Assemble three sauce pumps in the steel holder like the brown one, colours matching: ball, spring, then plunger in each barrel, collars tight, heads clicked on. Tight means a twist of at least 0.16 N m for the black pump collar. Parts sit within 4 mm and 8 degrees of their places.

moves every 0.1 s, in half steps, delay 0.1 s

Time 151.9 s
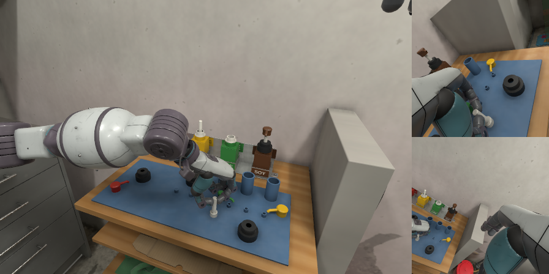C527 R543491301500600501546500589119t521486652i530630654m506630655e582508204 L509608362499600500412500453000t524458632i528431635m509446588e374571375

L500496500m500500496
L499476503
L502452511t501496499i501504498m500500496e506470510
L509430534e509456515
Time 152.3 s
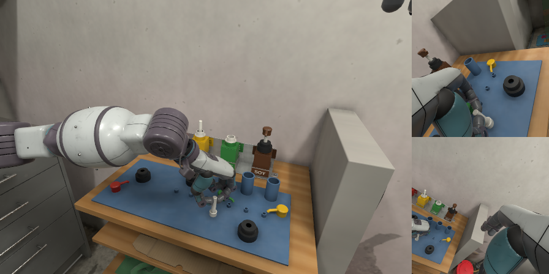C527 R543491301500600501546500589119t521486652i530630654m506630655e582508204 L509606363499600500412500453000t524458633i527431636m509446583e374570375

L517424558499498498500t501498500i501502499m500499498e515452517
L522430578499498498500t501498499i500502499m500499500e516456514
L525438590501498497500m500499502e519460512
L527444598502496496500e520462509
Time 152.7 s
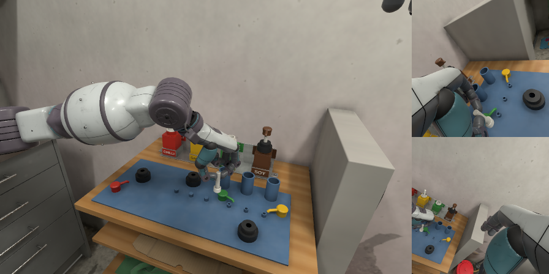C527 R543491301500600501546500589119t521486652i530630654m506630655e582508204 L512592373500600500412500452000t524459633i528431636m509445580e376561378

L525452599t501496499i501503498
L526456601i501504498m500500499
L528462603503498498500m500500498
L529466604502496496500t501495498i501505497m500499497
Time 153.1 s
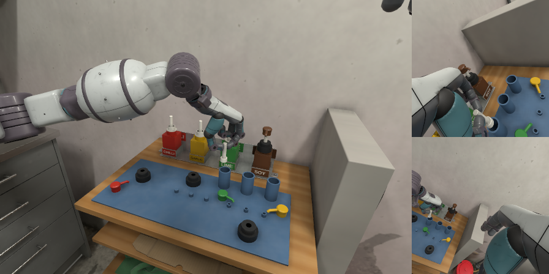C527 R543491301500600501546500589119t521486652i530630654m506630655e582508203 L518581394501600500413501451000t524458633i528431636m509445582e382554380

L527472605502496496500e534470502
L525478602502496496500
L524486593m500500499
L518504568503498498500
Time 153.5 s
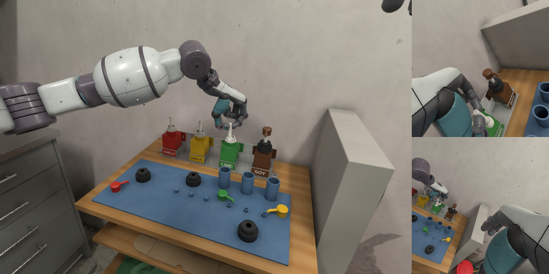C527 R543491301500600501546500589119t521486652i530630654m506630655e582508204 L524575416503600501414503449000t524458633i528431635m509444579e390548380

L512518542
L505516520
L501506506i500505498
Lt501498499i500503499
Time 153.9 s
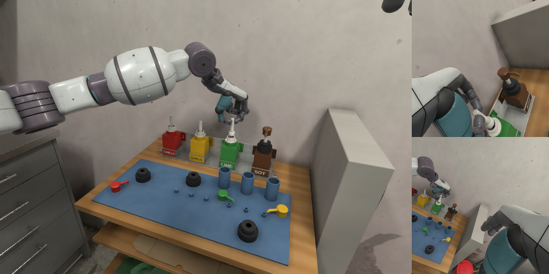C527 R543491301500600501546500589119t521486652i530630654m506630655e582508204 L527577427503600501415504448000t524458633i528431635m509444579e395547379

Li500502499m500501502
L500502500502500499500m500501503
L501502502503500501500m500501504
L499504503502500503500
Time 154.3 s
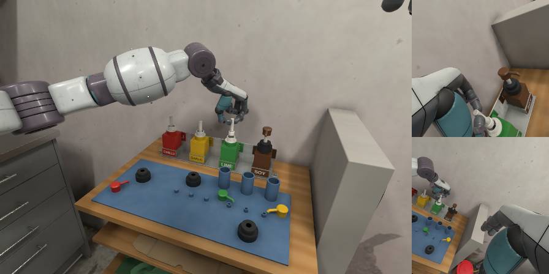C527 R543491301500600501546500589119t521486652i530630654m506630655e582508204 L527577427504600503415505448000t525459633i527431636m509445580e395548379

L500510500
L500516500
L500520500
L500520500
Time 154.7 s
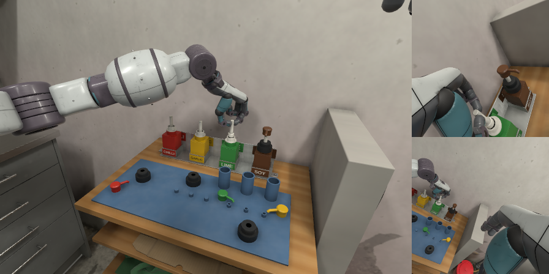C527 R543491301500600501546500589119t521486652i530630654m506630655e582508204 L526579427502600503414504448000t525459633i527430636m509445583e395548379

L500522500
L500518500
L500510500
L500504500
